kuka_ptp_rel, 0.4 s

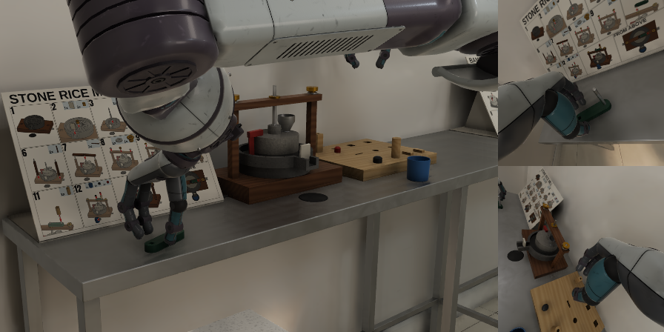R joints 111 68 -72 114 89 -65 5, 687 -272 294, 1 0 -100, 76 64 1, 40, tips 21 28 153, 34 88 154, 10 88 155. L joints 94 88 -93 131 29 -60 84, 551 438 34, 4 1 -100, -94 -34 -4, 40, tips 21 -28 153, 34 -88 155, 9 -89 154. Torso joints 433. Base. Camera -373 957 419, 76 -60 -25, -62 -78 0

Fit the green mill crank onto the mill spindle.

R: PTP_REL {A1 -0.01, A2 -0.03, A3 -0.01, A4 -0.05, A5 0.00, A6 0.00, A7 -0.01}
R: GRIP(40.2)
L: PTP_REL {A1 -0.99, A2 -0.74, A3 -0.43, A4 -0.77, A5 -1.46, A6 0.53, A7 1.09}
L: GRIP(31.4)
L: SET_thumb({thumb_x 0.0, thumb_y -5.2, thumb_z 0.0})
L: SET_index({index_x -0.1, index_y 5.9, index_z 0.0})
L: SET_middle({middle_x 0.0, middle_y 4.1, middle_z 0.0})
